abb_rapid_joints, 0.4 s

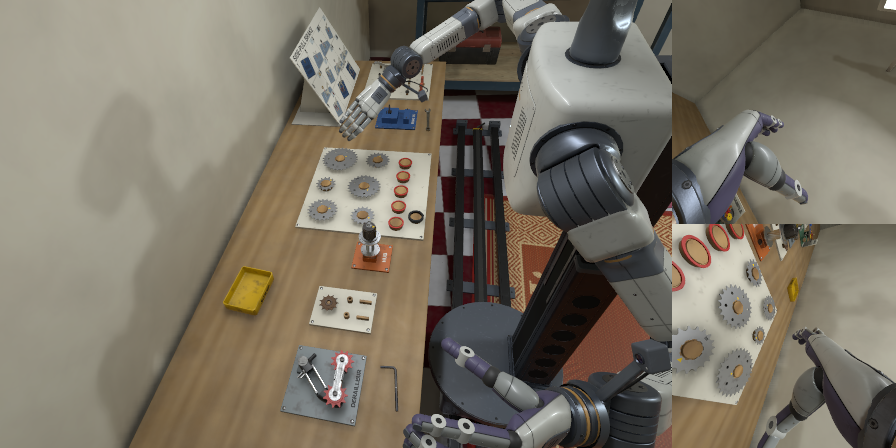R joints 62 84 -85 116 77 -19 -58, 518 -334 159, 65 -17 -74, 22 98 -3, 96, tips 15 -36 106, 21 130 107, 4 131 108, -13 131 105, -31 125 83. L joints -44 13 81 135 114 -22 30, 256 538 448, 95 -30 14, -24 -91 -35, 96, tips 15 12 123, 21 -106 124, 4 -106 125, -13 -107 122, -28 -104 102. Torso joints 778. Base. Camera 287 715 890, 21 -64 -74, -97 -21 -9
T_ROB_R: MoveAbsJ [62.5,83.7,-85.4,116.3,77.3,-18.9,-58.5], vmax, fine, tool0;
T_ROB_R: g_MoveTo 96.0;
T_ROB_R: Set_thumb [15.1,-36.1,105.8];
T_ROB_R: Set_index [21.2,129.7,107.0];
T_ROB_R: Set_middle [3.8,130.5,108.1];
T_ROB_R: Set_ring [-12.7,130.8,104.6];
T_ROB_R: Set_little [-30.7,125.1,83.4];
T_ROB_L: MoveAbsJ [-43.8,12.7,81.0,134.8,113.8,-22.3,29.6], vmax, fine, tool0;
T_ROB_L: g_MoveTo 96.0;
T_ROB_L: Set_thumb [15.0,12.0,123.1];
T_ROB_L: Set_index [21.1,-105.6,124.2];
T_ROB_L: Set_middle [4.0,-106.2,125.3];
T_ROB_L: Set_ring [-12.6,-106.9,121.5];
T_ROB_L: Set_little [-28.1,-104.4,102.2];
Set_torso [777.6];
Set_base [0.0,0.0,0.0];

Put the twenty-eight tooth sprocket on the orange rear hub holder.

T_ROB_R: MoveAbsJ [65.0,74.1,-83.8,101.9,99.0,-35.7,-70.1], vmax, fine, tool0;
T_ROB_R: Set_thumb [15.0,-36.1,106.8];
T_ROB_R: Set_index [21.1,129.8,107.2];
T_ROB_R: Set_middle [3.8,130.8,107.8];
T_ROB_R: Set_ring [-12.6,130.8,104.6];
T_ROB_R: Set_little [-31.0,124.9,83.2];
Set_base [0.0,-0.1,0.0];
